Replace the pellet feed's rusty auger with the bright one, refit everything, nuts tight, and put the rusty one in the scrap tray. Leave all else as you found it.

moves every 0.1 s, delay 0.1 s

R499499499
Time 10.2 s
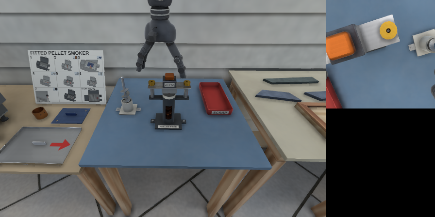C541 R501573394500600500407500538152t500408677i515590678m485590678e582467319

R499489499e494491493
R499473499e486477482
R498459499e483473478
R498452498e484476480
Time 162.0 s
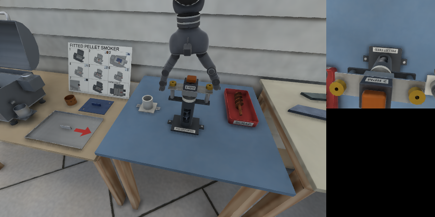C541 R525573365510599498403511522152t500408677i515590678m485591678e598453299

R511498494
R521499493
R520499508
R512499528e494503508
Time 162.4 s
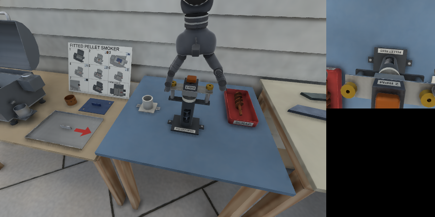C541 R530572364510599498403510522152t500408677i515590678m485595676e602453297

R509499542m500491504e485504513
R506501541m500486507e483506516
R493501525m500491504e481505514
R478501500i500489505m500498501
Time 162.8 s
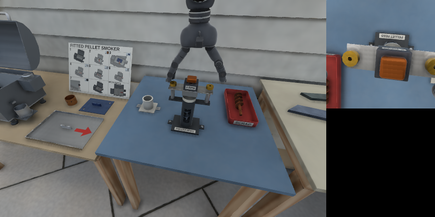C541 R533572379509600497403509521152t500408677i515597675m485590679e599455301

R474499470i500494502m500501499
R484497451i500499500e512494488
R504498458m500502499e521495485
R518499481e521499489
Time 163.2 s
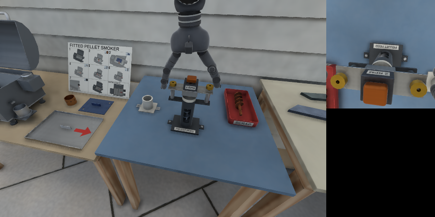C541 R526572366511599498403511522152t500408677i515589678m485590678e598454300

R519500509e510504499
R512500530e495506509
R509500541m500491504e486506515
R506501540m500486506e483507517
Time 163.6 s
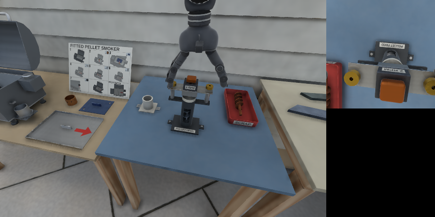C541 R532572371509600498403510521152t500408677i515591678m485599674e602454298

R493501525e480505515
R477503501i500491505m500499501e479502511
R474500470i500494503e493496498
R484497451i500498501m500502499e511494488
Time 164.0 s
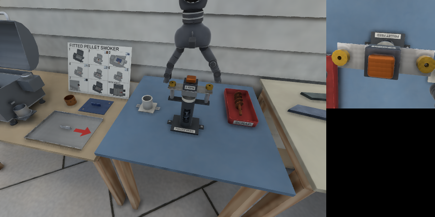C541 R529573378509600497403510522152t500408677i515591678m485588679e595456302

R504497459i500500499e522496485
R519499481e522500489
R519500509e510503499
R512500529i500501500e495505509
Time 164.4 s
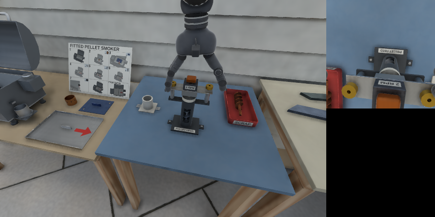C541 R530572364510599498403510522152t500408677i515589678m485594676e602454297

R509500542m500492504e487507515
R506502541m500488506e483508517
R493501524m500492504e480505515
R477502500i500490505m500498501e480501510
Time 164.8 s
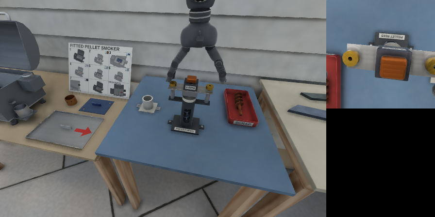C541 R533572379509600497403509521152t500408677i515597675m485590678e600456301

R474499470m500501499e494496498
R482497452i500499500m500502499e510494489
R493497463e512496491
R498500486
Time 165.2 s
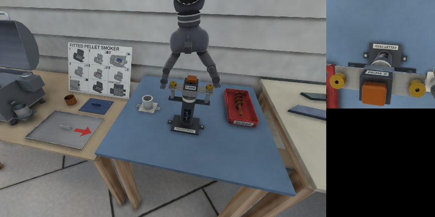C541 R525572368511599498403511522152t500408677i515589679m485590678e598454300

hold
hold
hold
hold
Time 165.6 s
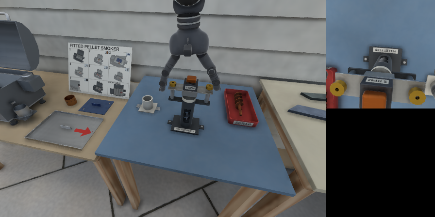C541 R525573365510599498403511522152t500408677i515590678m485591678e599454299

R499488499500485500500
R499478500500470500500
R499469500500460500500e492477473
R499467500500455500500e492476469
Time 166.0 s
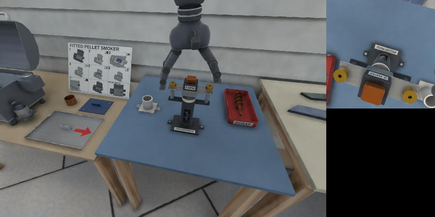C541 R525568365510599500401510501152t500408677i515590678m485591678e598451296

R500465501500452500500e495478468
R501465502500451500500e498480470
R501466505500453500500e498483472
R502467507500452500500e498485473
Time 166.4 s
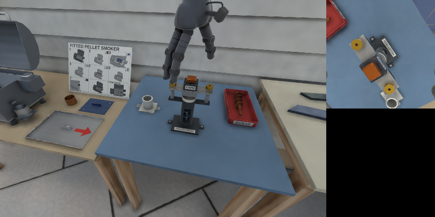C541 R526552366507599507428510431152t500408677i515590678m485591678e595441282

R505473512500452500500e498489479
R509481518500453500500e499493487
R510498521500453500500e502499497
R509516520500451500500e505504505
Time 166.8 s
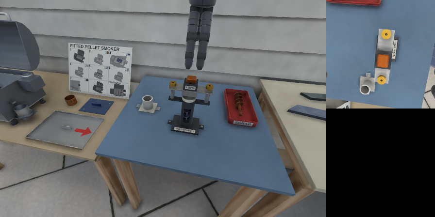C541 R529543373501600510490510401152t500408677i515590678m485591678e594435273

R506528515500450501500e506507510
R503533509501450501500e506507510
R502534505501450501500e504506511
R501533502501450500500
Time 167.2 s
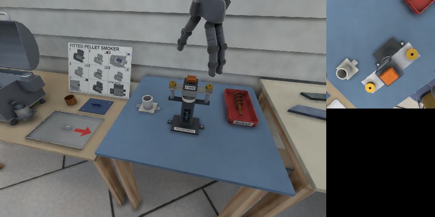C541 R531555378494600508559510420152t500408677i515590678m485591678e595437275

R500531501501454500500e507513519
R498527501501460501500e519522525
R500522500500472501500e519521523
R499518499500485500500e510513516
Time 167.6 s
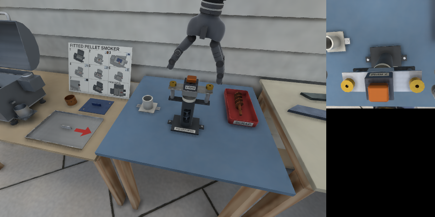C541 R532568379490599503595511471152t500408677i515590678m485591678e598442283

R498510499500495500500
hold
R499499499500500500500
hold
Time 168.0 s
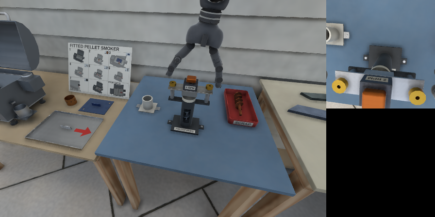C541 R532572379489599502597511478152t500408677i515590678m485591678e600445287

hold
hold
R498499500
R498500501
hold
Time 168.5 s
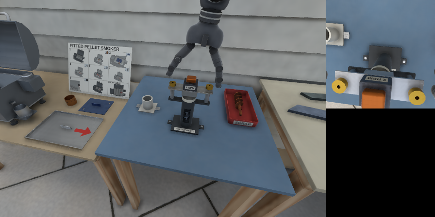C541 R532572379489599502597511478152t500408677i515590678m485591678e600445287

hold
hold
R487498503
R477498504501500499500
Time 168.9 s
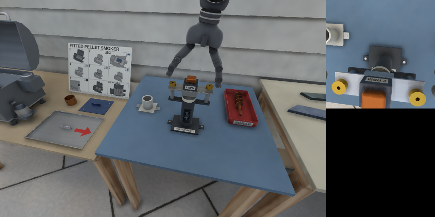C541 R531572379489599502597511478152t500408677i515590678m485591678e600446287

R478499490
R485499471
R489499457m500490504e513494483
R491499457m500484507e514495483
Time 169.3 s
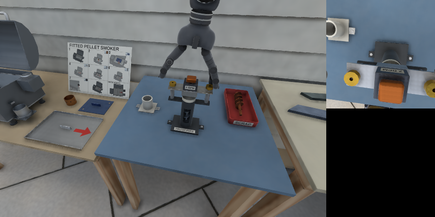C541 R525572375491600502597510480152t500408677i515590678m485603672e597444286

R505499474m500490504e516498487
R519499499i500487506m500498501e516502494
R523500529i500495502m500502499e506508510
R514500548i500499501e492511523
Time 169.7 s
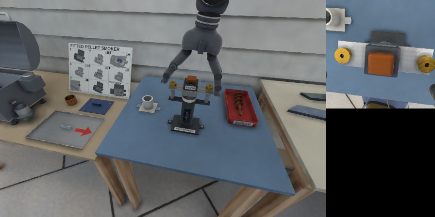C541 R529572368490599503597510479152t500408677i515590678m485588679e603443281

R494500540i500501500e482509525
R479499518m500501500e482504517
R478498489e494499502
R486498469e506495489
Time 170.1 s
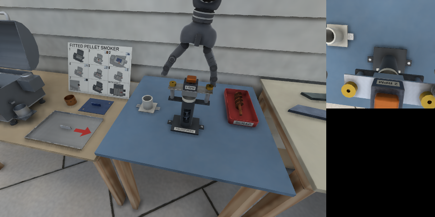C541 R526572380490599502597510479152t500408677i515591678m485595676e597446289

R489498457m500490504e513494483
R490499459m500485507e514495485
R504500475i500491504m500492503e516499488
R519499498i500487506m500499501e517503494
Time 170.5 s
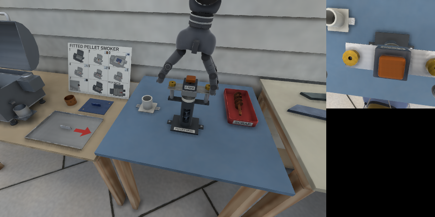C541 R523572366490600503597510480152t500408677i515598675m485590678e599443283

R523500528i500494502e506508509
R514499547i500499500m500502499e491510523
R494500540e482508525
R479499519e482504517
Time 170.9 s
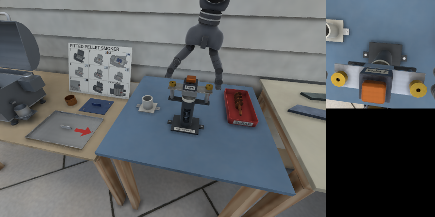C541 R531572378490599502597511478152t500408677i515589679m485590678e601445285

R478498489e494499502
R486498469i500501500e506495489
R489498456m500491504e513494483
R490499458m500486507e514496484
